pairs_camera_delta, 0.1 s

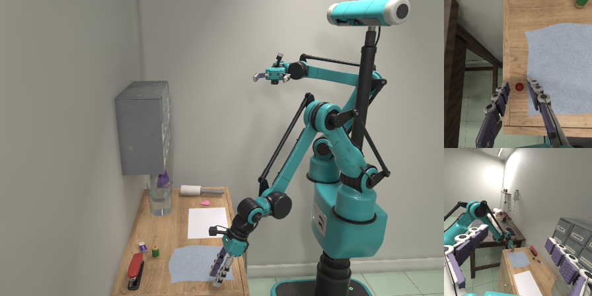R 204 -293 1503, -32 38 -87, -95 -9 31, 116. L -19 425 1159, -43 88 20, -24 -32 91, 40. Camera 1620, 0 -94 -33

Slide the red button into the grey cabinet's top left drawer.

R: position x=+0 y=+0 z=+0 rotation rx=-0.1 ry=+0.0 rz=+0.1 | L: position x=-1 y=+7 z=+3 rotation rx=-0.2 ry=-0.2 rz=-0.1
